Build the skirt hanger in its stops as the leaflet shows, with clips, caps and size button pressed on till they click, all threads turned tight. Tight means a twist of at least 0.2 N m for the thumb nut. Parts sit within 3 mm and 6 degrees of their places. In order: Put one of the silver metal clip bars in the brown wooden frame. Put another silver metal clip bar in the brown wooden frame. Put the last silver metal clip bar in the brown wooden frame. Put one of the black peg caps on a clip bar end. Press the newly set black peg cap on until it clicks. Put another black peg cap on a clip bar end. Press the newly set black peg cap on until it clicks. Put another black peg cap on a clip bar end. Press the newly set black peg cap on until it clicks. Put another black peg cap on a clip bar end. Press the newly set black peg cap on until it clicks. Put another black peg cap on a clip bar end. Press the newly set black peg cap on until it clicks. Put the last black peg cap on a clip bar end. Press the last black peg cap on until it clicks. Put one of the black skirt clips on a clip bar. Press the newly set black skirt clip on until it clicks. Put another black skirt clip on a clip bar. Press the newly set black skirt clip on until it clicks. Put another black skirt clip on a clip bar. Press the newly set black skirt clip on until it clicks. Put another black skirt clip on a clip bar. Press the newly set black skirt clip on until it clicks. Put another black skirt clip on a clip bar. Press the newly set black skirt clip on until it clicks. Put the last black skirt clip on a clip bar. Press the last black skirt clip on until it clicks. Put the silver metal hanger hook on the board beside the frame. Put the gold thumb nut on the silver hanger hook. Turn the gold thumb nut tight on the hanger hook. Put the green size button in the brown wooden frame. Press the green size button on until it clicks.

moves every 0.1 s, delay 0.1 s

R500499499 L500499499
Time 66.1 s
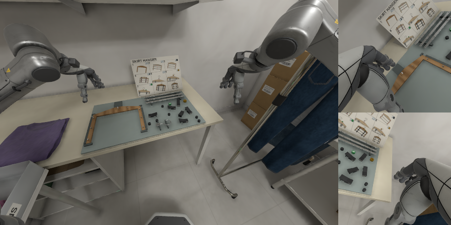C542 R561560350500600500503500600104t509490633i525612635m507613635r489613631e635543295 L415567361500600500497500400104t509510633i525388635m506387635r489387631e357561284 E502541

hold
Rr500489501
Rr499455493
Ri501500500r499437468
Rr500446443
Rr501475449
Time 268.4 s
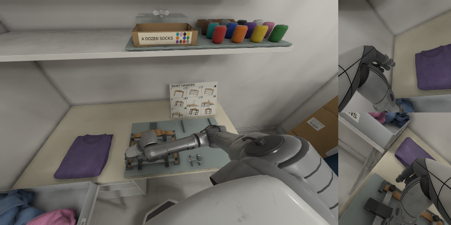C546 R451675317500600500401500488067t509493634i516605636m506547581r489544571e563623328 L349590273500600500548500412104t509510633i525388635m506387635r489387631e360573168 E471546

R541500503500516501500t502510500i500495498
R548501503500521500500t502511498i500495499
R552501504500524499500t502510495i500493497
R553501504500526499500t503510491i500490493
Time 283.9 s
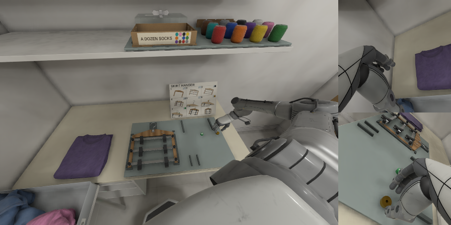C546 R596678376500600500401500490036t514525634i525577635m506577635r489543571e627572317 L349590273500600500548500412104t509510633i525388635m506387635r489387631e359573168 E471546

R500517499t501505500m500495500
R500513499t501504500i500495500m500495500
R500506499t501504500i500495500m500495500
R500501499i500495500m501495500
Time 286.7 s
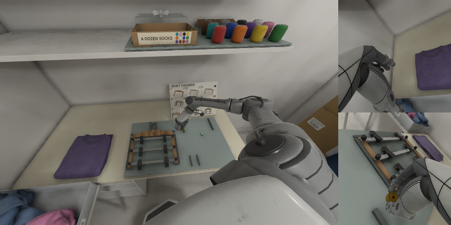C546 R521675379499600499416499446019t516533634i526567635m507568635r488547560e596588340 L349590273500600500548500412104t509510633i525388635m506387635r489387631e360573168 E471546

R449498501501491500500t501514496
R449499501501491500500t501514496
R449499501500491500500t501514496
R448498501500492501500t501514496
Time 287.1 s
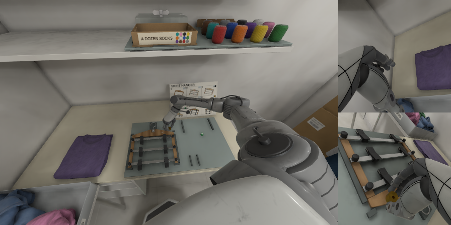C546 R499675380500600500424500435019t516533634i526567635m507568635r488547560e577592347 L349590273500600500548500412104t509510633i525388635m506387635r489387631e360573168 E471546

R450498501501492501500t501514496
R455499500501491500500t501514496
R463500500501492500500t501514496
R474503500501494500500t501514496
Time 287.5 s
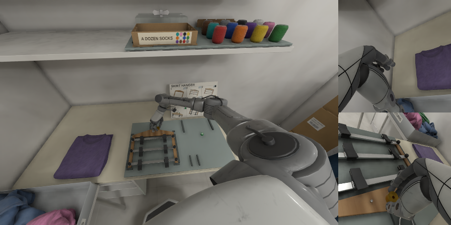C546 R477675380499600499433499426019t516533634i526567635m507568635r488547560e555595350 L349590273500600500548500412104t509510633i525388635m506387635r489387631e360573167 E471546

R484504500500495500500t501514496
R493503500t501514496
Rt501514496
R502499499t501514496
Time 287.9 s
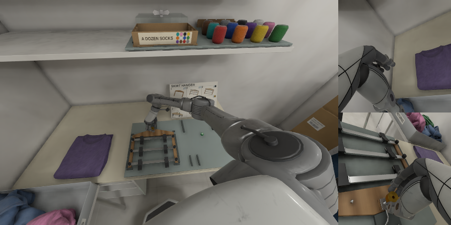C546 R468677380500600499439499421019t516533634i526567635m507568635r488547560e542596350 L349591273500600500548500412104t509510633i525388635m506387635r489387631e361573167 E471546

Rt501514496
R502499499t501514496
R503502500501500500500t501514496e496498501
R503505501t501514496e494499500
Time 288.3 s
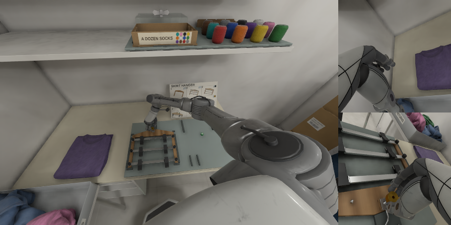C546 R468677380500600499439499421019t516533634i526567635m507568635r488547560e542596350 L349590273500600500548500412104t509510633i525388635m506387635r489387631e360573167 E471546

R503508501t501514496e492503498
R502510500t501514496e490505497
R501506499t501514496
Rt501514496
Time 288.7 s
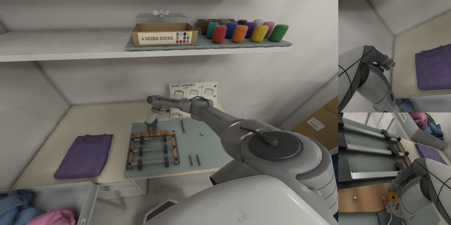C546 R469681381500600500439500421019t516533634i526567635m507568635r488547560e541596349 L349590273500600500548500412104t509510633i525388635m506387635r489387631e360573167 E471546

Rt501514496
Rt501514496
Rt501514496
Rt501514496
R502499499t501514496
Rt501514496
Rt501514496
Rt501514496
Rt501514496
Rt501514496
R502499499500506500500t501517495i499492498m500491497
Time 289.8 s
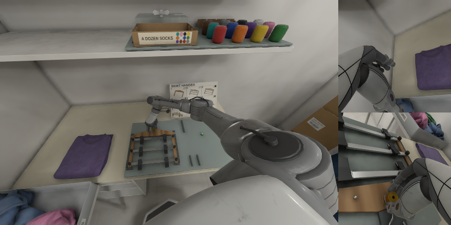C546 R469681381500600500439500421019t516533634i526567635m507568635r488547560e541597349 L349590273500600500548500412104t509510633i525388635m506387635r489387631e360573167 E471546

R502499499500517500500t501518495
R502500499500530500500t501518495
R503500500501542500500t501518495
R503500500501548500500t501518494
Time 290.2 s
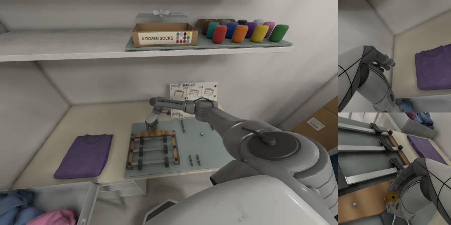C546 R469681381501600500421500438019t516533634i526567635m507568635r488547560e550598349 L349590273500600500548500412104t509510633i525388635m506387635r489387631e361573167 E471546

R502501499500549501500t501518494e541517483
R502501499500548501500t501517495i498491497m499490496e532530474
R501500498501548501500t501517495
R501500498501549501500t501517495
